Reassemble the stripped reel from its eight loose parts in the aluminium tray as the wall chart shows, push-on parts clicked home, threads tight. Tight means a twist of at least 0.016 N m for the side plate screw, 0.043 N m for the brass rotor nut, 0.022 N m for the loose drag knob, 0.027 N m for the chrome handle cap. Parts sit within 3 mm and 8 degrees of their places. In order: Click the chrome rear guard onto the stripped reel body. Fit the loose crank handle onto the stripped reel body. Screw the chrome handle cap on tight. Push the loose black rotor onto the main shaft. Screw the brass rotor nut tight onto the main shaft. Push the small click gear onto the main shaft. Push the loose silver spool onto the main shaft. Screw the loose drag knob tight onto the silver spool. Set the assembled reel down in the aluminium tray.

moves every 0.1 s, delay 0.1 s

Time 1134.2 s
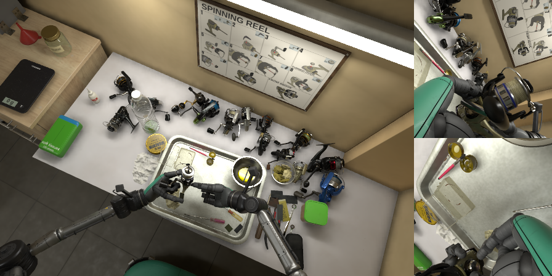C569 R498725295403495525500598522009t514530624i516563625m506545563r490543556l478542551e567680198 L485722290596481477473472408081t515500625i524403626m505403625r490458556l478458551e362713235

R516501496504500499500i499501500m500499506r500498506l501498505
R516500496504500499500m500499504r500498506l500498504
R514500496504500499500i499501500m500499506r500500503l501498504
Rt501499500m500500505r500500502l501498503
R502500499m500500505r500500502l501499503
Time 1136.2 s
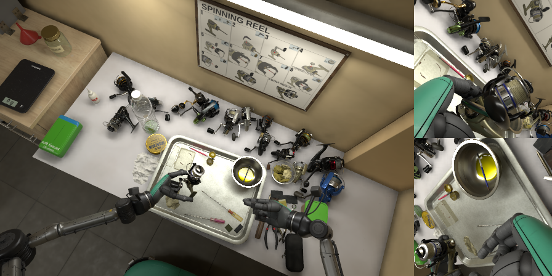C569 R539710277402500520507592538010t515529624i515564625m506544574r490540566l478539560e579674174 L490727292598519492499467406082t515500625i524403626m505403625r490458556l478458551e364706244

R509493496515492490500 L510504501501494518500
R508494496515492490500 L510505501501494518500
R508493496514493491500 L510504502501493517500
R508493495514493491500 L510504501500493517500
R508494495514493491500 L510505502500493518500
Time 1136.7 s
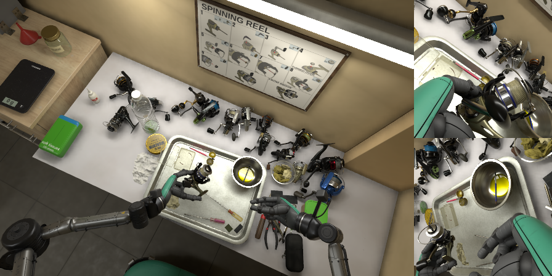C569 R544707275401513508515578561010t515529624i515564625m506544574r490540566l478539560e579673171 L495731293588548503520470407081t515500625i524404626m505403625r490458556l478458551e375706251

R508494495515492490500 L511505501500493518500
R508494496515492490500 L512505501501493518500e536497514
R508493496514493491500 L511505501501493518500e537495512
R508493495514493491500 L511504502501493518500e538494511
R508493494514493490500 L511505501500493517500
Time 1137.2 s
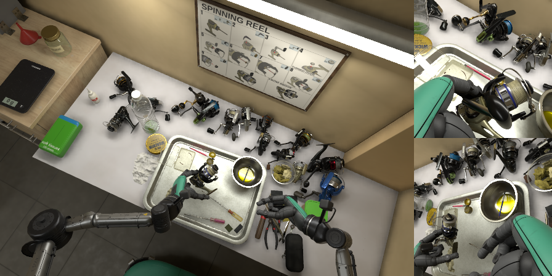C569 R548705272404529501518557580010t515529624i515564625m506544574r490540566l478539560e580673168 L500735295568572513539480410081t515500625i524404626m505404626r490458556l478458551e393704258

R508494495515492490500 L512506501500493517500
R508494495515492491500 L512506502500493518500
R508493495514493491500 L512506502500493518500
R507493495514493491500 L511505502501493518500
R507493495515493490500 L511505501501493518500
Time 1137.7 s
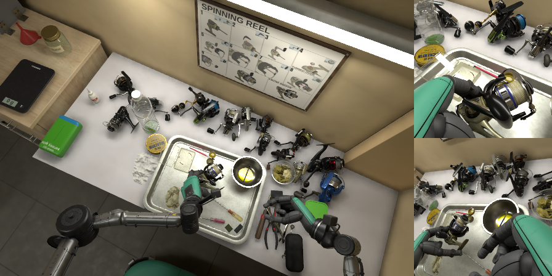C569 R552702270411545498514532594010t515529624i515564625m506544574r490540566l478539560e580673164 L504739297541589520553494416081t515500625i524404626m505404626r490458556l478458551e414702259

R507494494515493490500 L511506501501493517500
R508493494514493491500 L511507501500493517500
R508494494514492491500e501495494 L510508501500494517500
R508494494514492491500e501496493 L508508501501496512500e531491491
R507493494515493490500 L504510500501498506500
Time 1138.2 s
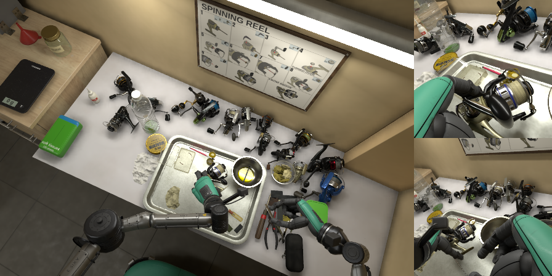C569 R557700267420560501505506600010t515529624i515564625m506544574r490540566l478539560e581672160 L509744298512597523561511422082t515500625i524404626m505403625r490458556l478458551e434698255

R506493494514493490500 L501511500
R507494494514493491500 L499513499
R507494494514492491500 L500509500
R508495494515492491500 L500503500
R508494494515492490500
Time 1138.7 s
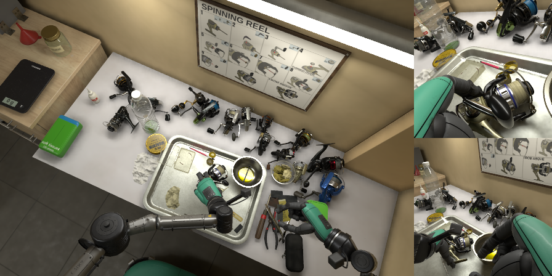C569 R561698264431572508491481598010t515529624i515564625m506544574r490540566l478539560e581672156 L509749298511597524562512422082t515500625i524404626m505403625r490458556l478458551e436699254

R507494494514493491500
R504495495510495494500
hold
hold
hold
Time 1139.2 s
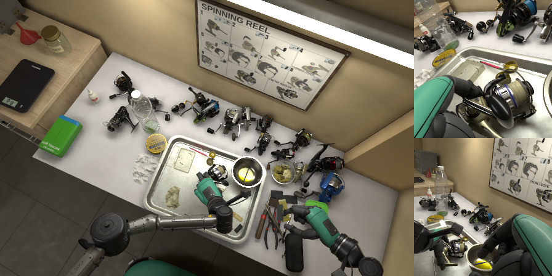C569 R563696263437576513482469593010t515529624i515564625m506544574r490540566l478539560e581672154 L509749298511597524562512422082t515500625i524404626m505403625r490458556l478458551e436699254

L500501500
L500503500
L500504499
L500504499e500497502
Le500496502
hold
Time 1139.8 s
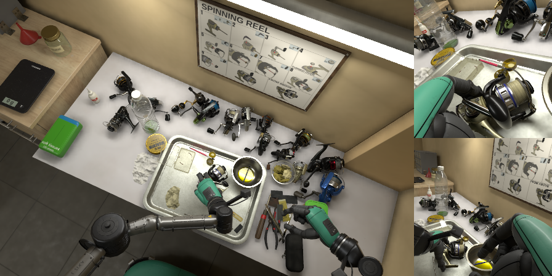C569 R563696263437576513482469593010t515529624i515564625m506544574r490540566l478539560e581672154 L509751298511596524562512422082t515500625i524404626m505403626r490458556l478458551e436698254

hold
R500500500 L499500500500500500500t500480500i500510501m500511500
Lt499500500i500501500m500501500
Lt500501500i500499500m500499500
Lt500501500i500498500m499498500
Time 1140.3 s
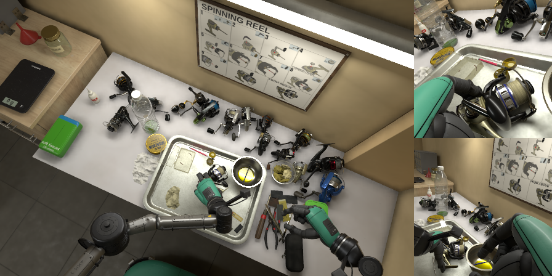C569 R563696263437576513482469593010t515529624i515564625m506544574r490540566l478539560e581672154 L509751298511597524562512422085t515503625i524403626m506402625r490458556l478458551e436698254

Lt500500501i500498500m499498500
L500500500t500501500i500497500m500497500
Lt500507499i500494499m500492500r500500503l501502502
Lt501508498m501493500r500501504l501503503
Lt501508498i500496499r501503504l500502505
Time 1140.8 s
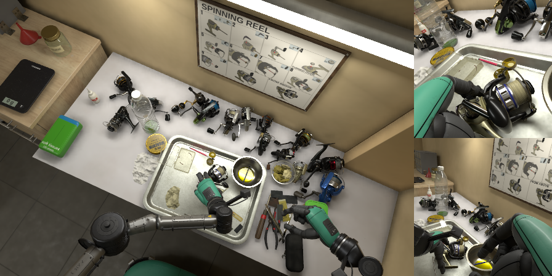C569 R563696263437576513482469593010t515529624i515564625m506544574r490540566l478539560e581672154 L509751298511597524562512422096t515510624i524396625m506395626r490458559l479460553e436698254

Lt500503499r500501505l500501504
Lr500501505
Ll501500502
Ll501500502
Lr500500502
Ll500500502
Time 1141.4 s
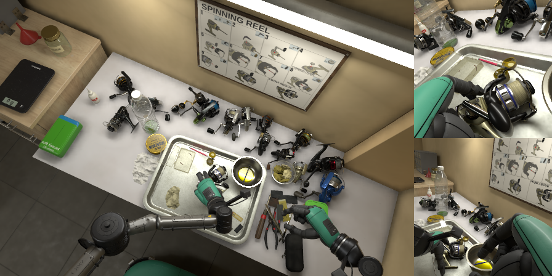C569 R563696263437576513482469593010t515529624i515564625m506544574r490540566l478539560e581672154 L509751298511597524562512422096t515513623i524395625m506394626r490460566l478461559e436698254

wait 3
L500496499
L499491498
L498487497
L498486496
L498485496
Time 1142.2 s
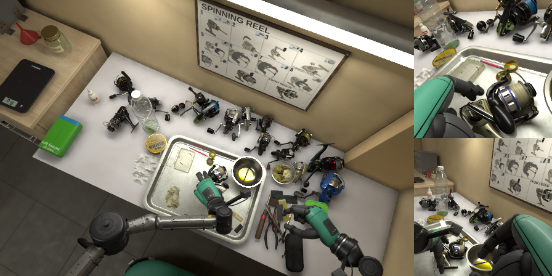C569 R563696263437576513482469593010t515529624i515564625m506544574r490540566l478539560e581672154 L508748297511597524562512422096t515513623i524395625m506394626r490460566l478461560e435697255

L498485497
L498482496
L498477494
L497472492e497489506
L496470493e496487507
